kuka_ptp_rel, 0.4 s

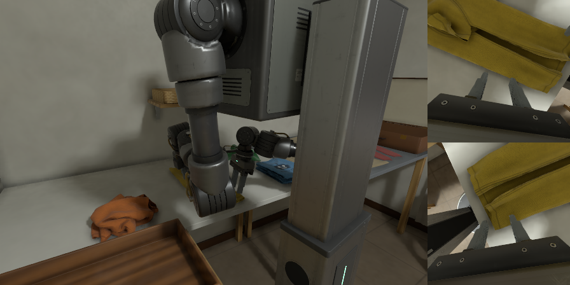R joints -11 7 -47 120 26 -98 -51, 251 -45 812, 3 21 -98, 96 -28 -3, 46. L joints -4 -7 -19 113 11 -101 -80, 388 87 832, 11 -22 -97, -99 -6 -10, 47. Torso joints 845. Base. Camera -321 495 1234, 77 -57 -29, -60 -80 0

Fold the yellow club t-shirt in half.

R: PTP_REL {A1 -0.35, A2 0.31, A3 0.21, A4 0.37, A5 0.22, A6 0.20, A7 0.29}
L: PTP_REL {A1 0.36, A2 -0.09, A3 -0.54, A4 -0.38, A5 -0.23, A6 -0.09, A7 0.26}
